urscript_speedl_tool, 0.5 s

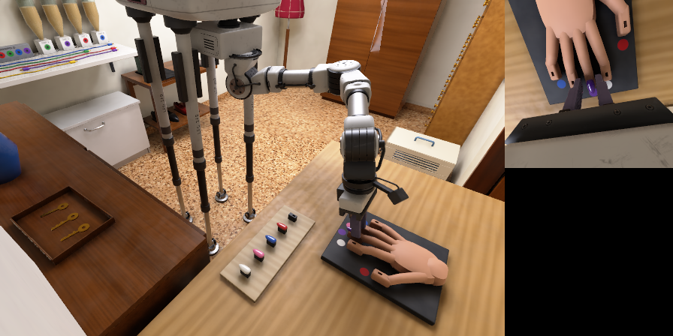R 265 499 400, 21 97 -16, -61 0 -79, 25. Base. Camera 1353, 1 62 78, 100 -2 0

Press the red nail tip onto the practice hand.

speedl(in_tool([-0.090, 0.060, -0.065, 0.00, 0.00, 0.00]), a=5)
rq_move(198)
set_base([0.000, 0.000, 0.000])
